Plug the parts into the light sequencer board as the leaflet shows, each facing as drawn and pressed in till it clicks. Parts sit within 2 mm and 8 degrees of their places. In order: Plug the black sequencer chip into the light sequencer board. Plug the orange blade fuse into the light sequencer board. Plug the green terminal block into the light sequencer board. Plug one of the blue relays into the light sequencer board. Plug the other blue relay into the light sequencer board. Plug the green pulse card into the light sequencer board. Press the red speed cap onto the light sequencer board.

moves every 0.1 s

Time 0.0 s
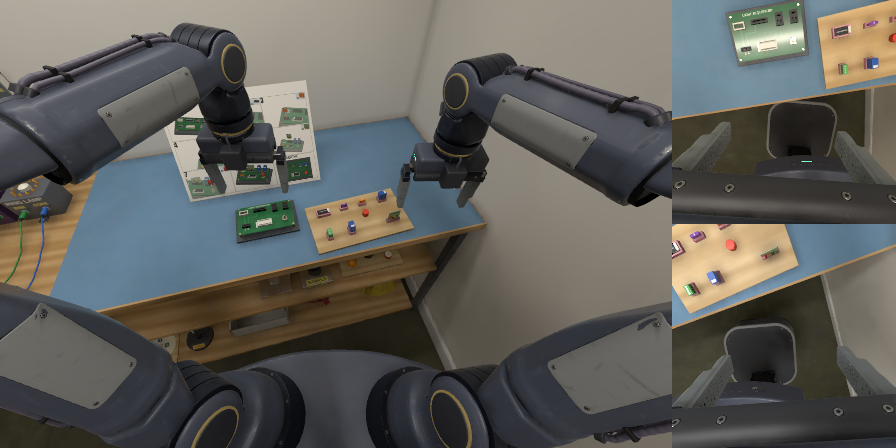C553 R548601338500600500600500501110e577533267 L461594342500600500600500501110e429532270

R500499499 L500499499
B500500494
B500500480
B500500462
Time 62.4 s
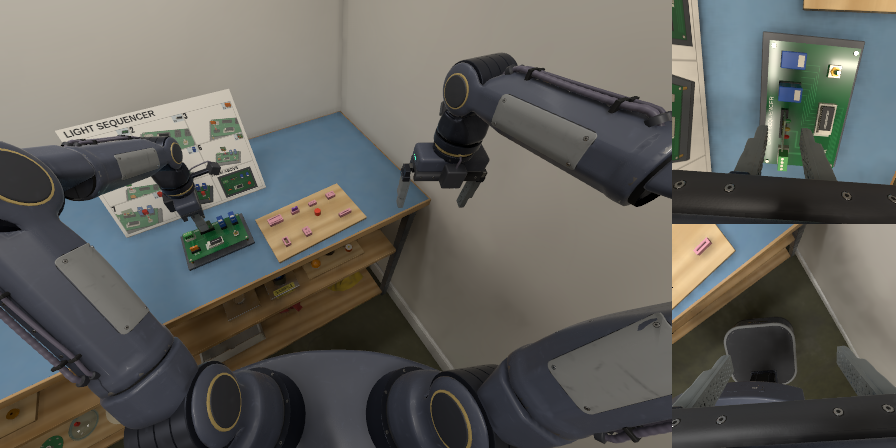C553 R548601338500600500600500501110e578533267 L411645360500600500549500413034e415546292

L521483505
L536489508
L546497511
L552502512
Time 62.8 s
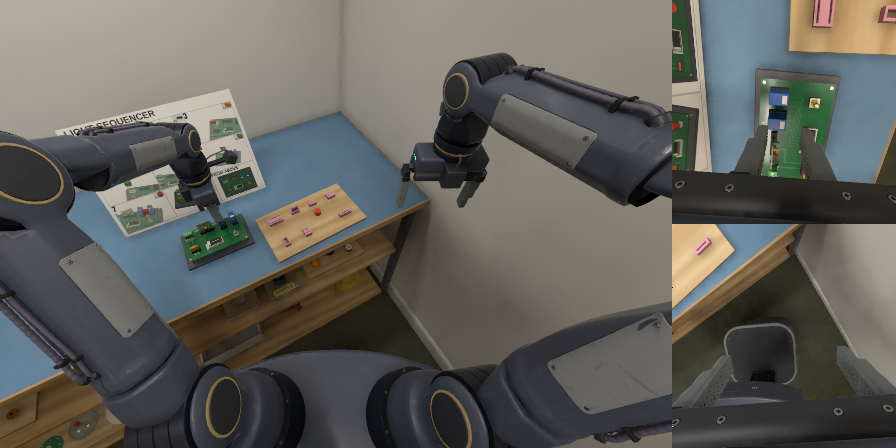C553 R548601338500600500600500501110e578533267 L424640363500600500549500413034e420545294

L553505512
L553506512
L553506512
L552506513
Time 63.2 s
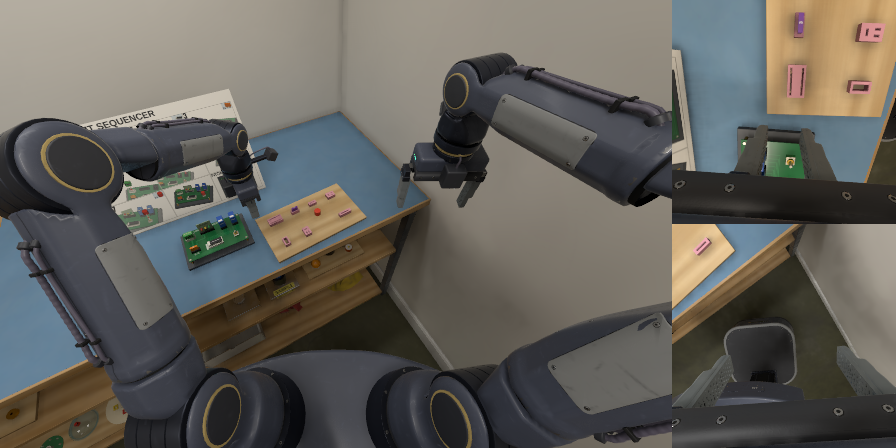C553 R548601338500600500600500501110e578533267 L446643369500600500549500413034e428547302

L552506512500499500500
L551506512
L551506512
L552507512501500499500
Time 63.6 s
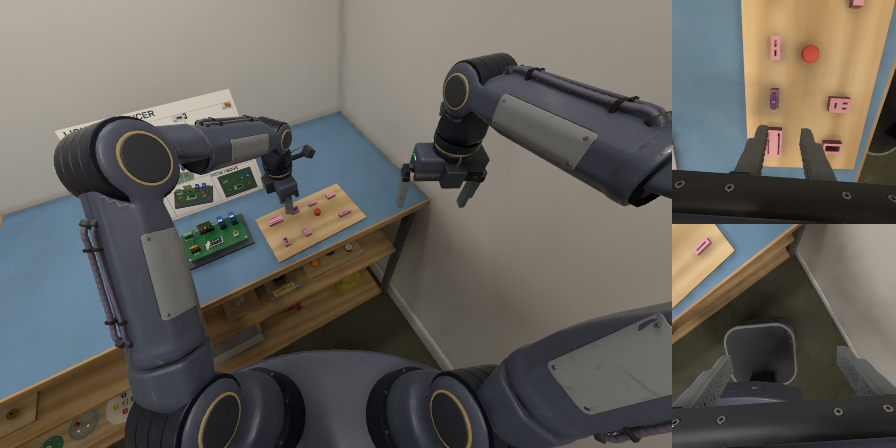C553 R548601338500600500600500501110e577533267 L468646374499600499550500413034e440552311

L549508512
L539511509
L528512506
L514508503
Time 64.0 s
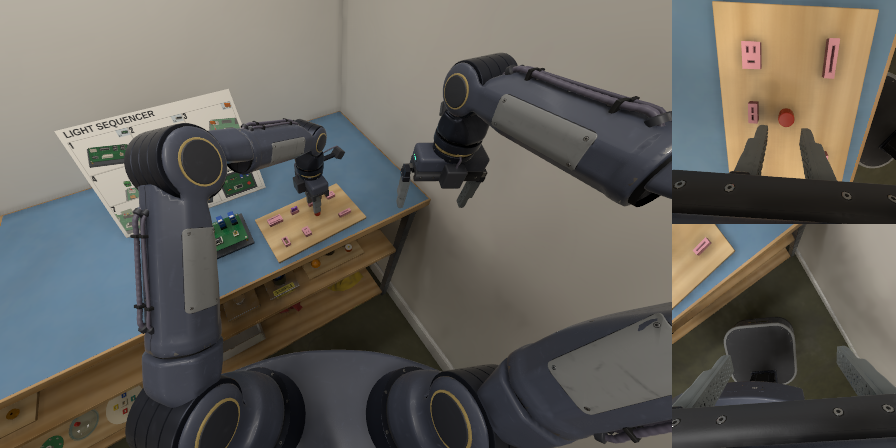C553 R547601338500600500600500501110e577533266 L485650379500600500550500413034e450558317

hold
hold
hold
hold
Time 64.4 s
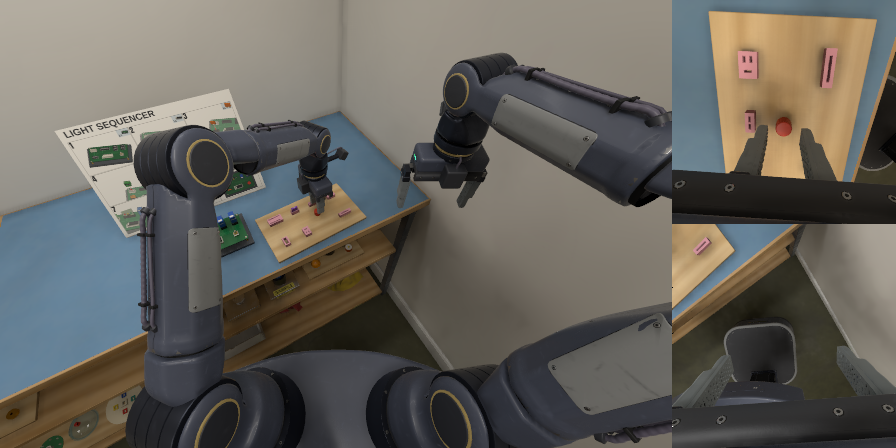C553 R548601338500600500600500501110e577533266 L487651379500600500550500413034e451559318

hold
hold
L499499499
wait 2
L499509499
L499518499
L499518499
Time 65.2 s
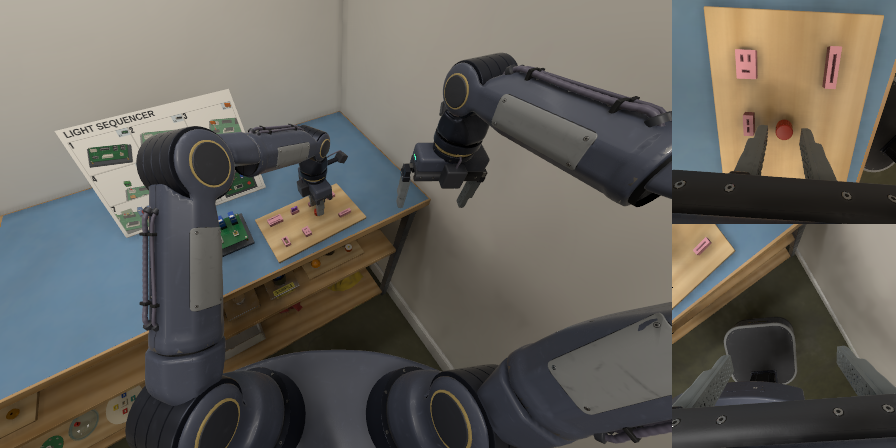C553 R548601338500600500600500501110e577533266 L486655379500600500550500413034e451560319

L500511498
L500505499
hold
hold
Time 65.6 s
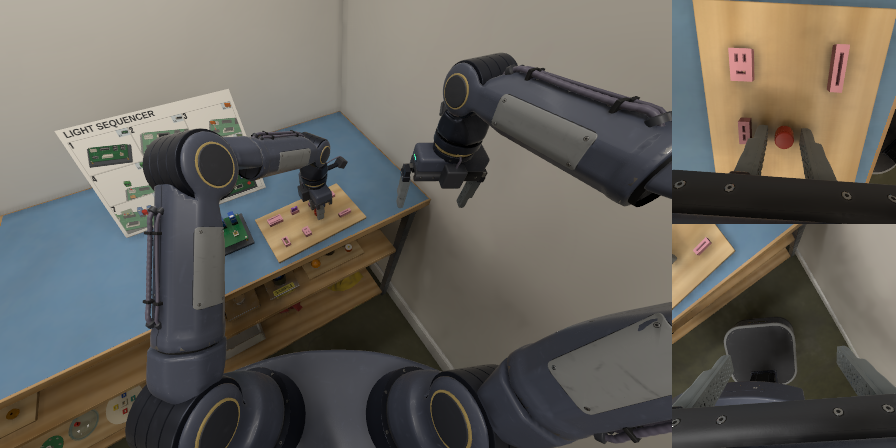C553 R548601338500600500600500501110e577533266 L486658379500600500550500413034e452561320

hold
L500499499500500500467
hold
hold
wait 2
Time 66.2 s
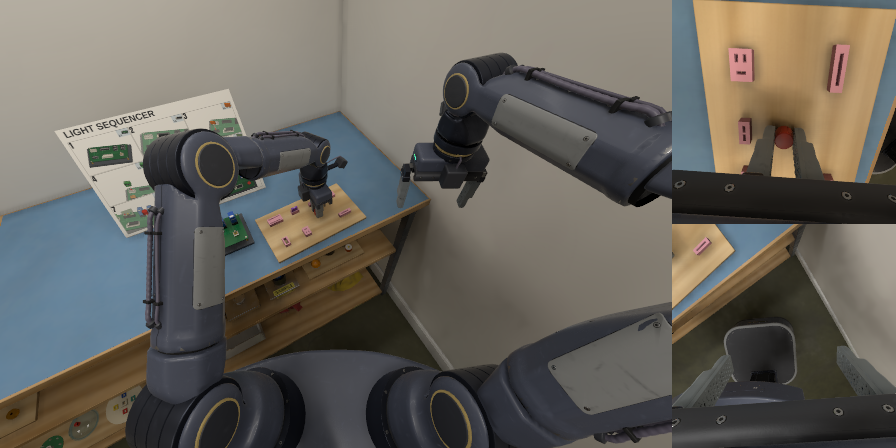C553 R548601338500600500600500501110e577533266 L486658379500600500550500413018e452561320

hold
L499498499
L499492499
L498485498
L491479495
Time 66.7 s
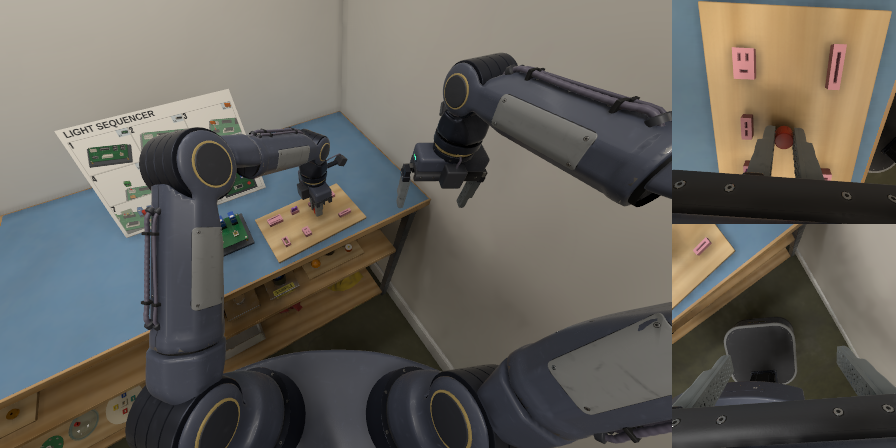C553 R548601338500600500600500501110e577533266 L486655379500600500550500413018e451560318

L480477491
L465479486
L454483481
L447487478
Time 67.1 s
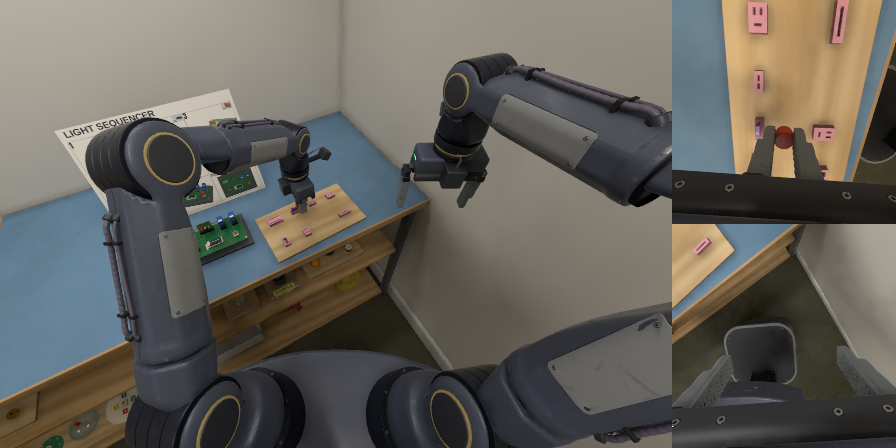C553 R548601338500600499600500501110e577533266 L473647373500600500550500413018e442552311

L446490478
L448491478
L448491478
L448492478500501500500
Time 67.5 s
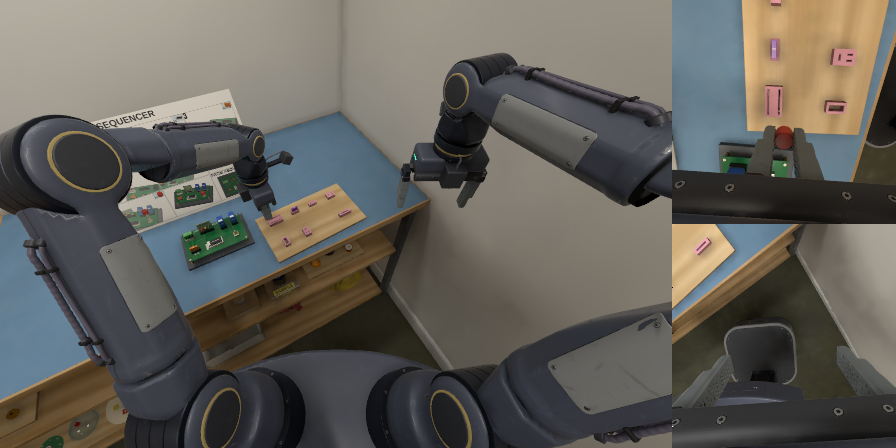C553 R548601338500600499600500501110e577533267 L450643364500600500549500413018e429545299

L449494479
L457499482
L469504487
L483504493
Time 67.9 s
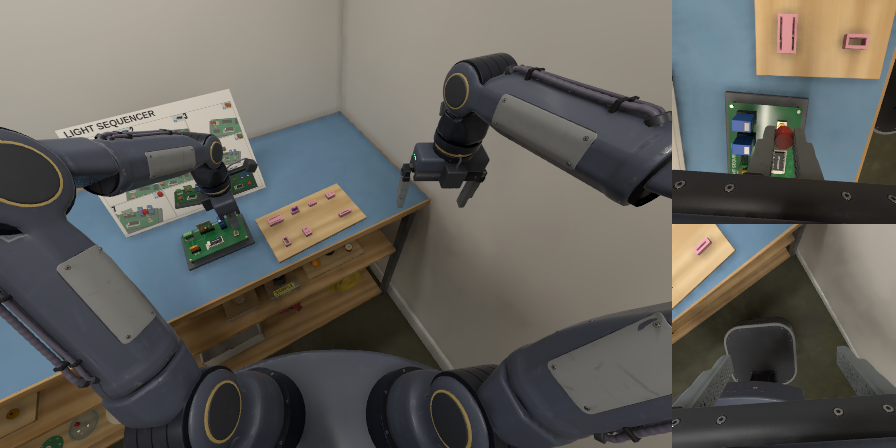C553 R548601338500600500600500501110e578533267 L432643357501600500549500413018e422543291

hold
hold
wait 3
L501500499
hold
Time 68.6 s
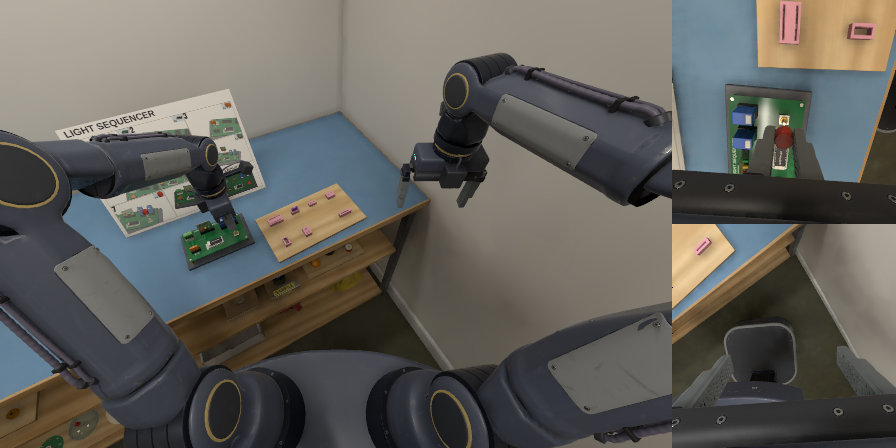C553 R548601338500600500600500501110e578533267 L431643357500600500549500413018e421543291

hold
hold
L500505499
L501511499
L500513499
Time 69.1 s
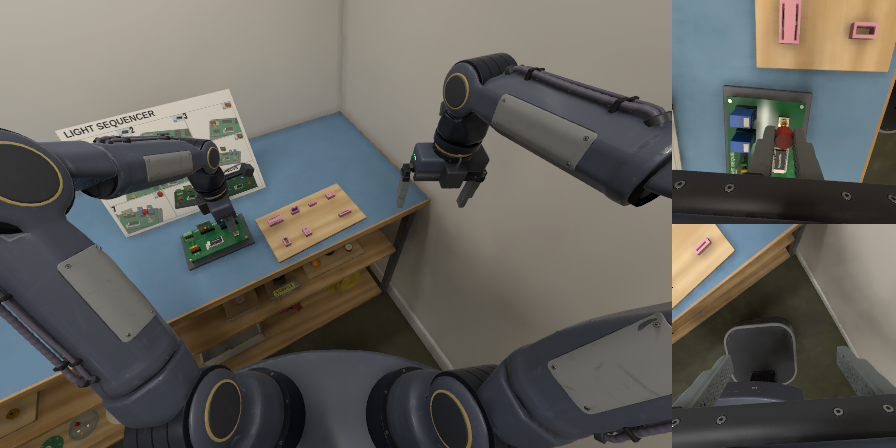C553 R548601338500600500600500501110e578533267 L431646357500600500549500413018e421543292

L500511499
L500509499
L500507500
hold
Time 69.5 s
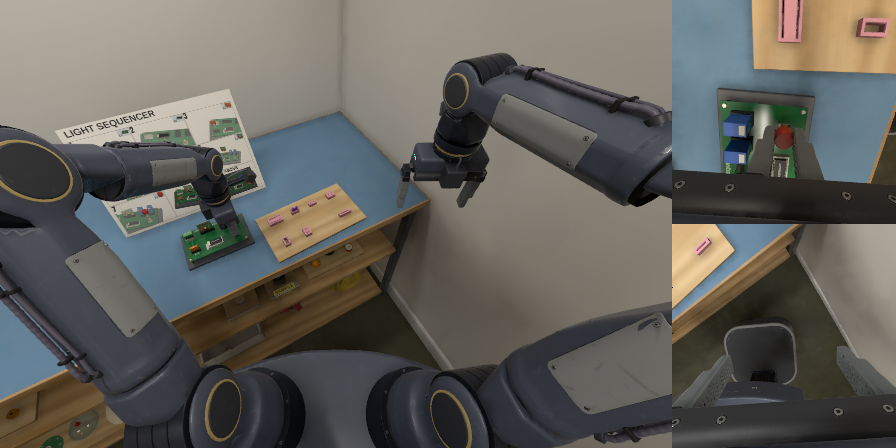C553 R548601338500600500600500501110e578533267 L431650357500600500549500413018e421545294

hold
hold
L500504499
L500508499
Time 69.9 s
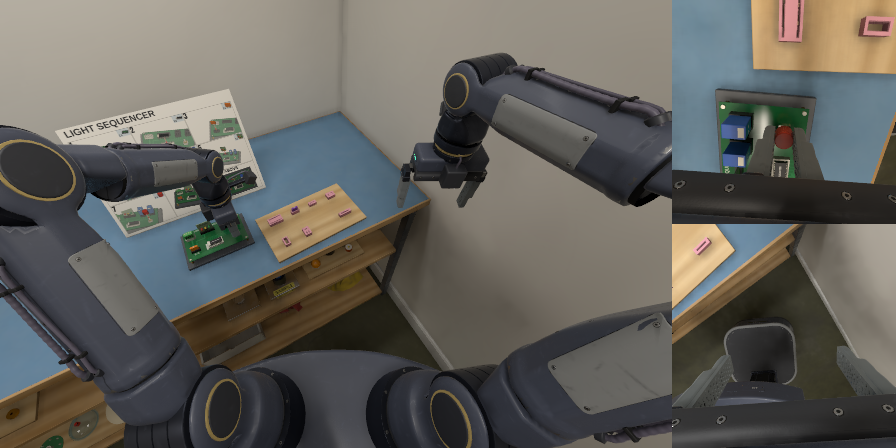C553 R548601338500600500600500501110e578533267 L431652357500600500549500413018e421545295

L500506499
hold
L500500499
L500498499
hold
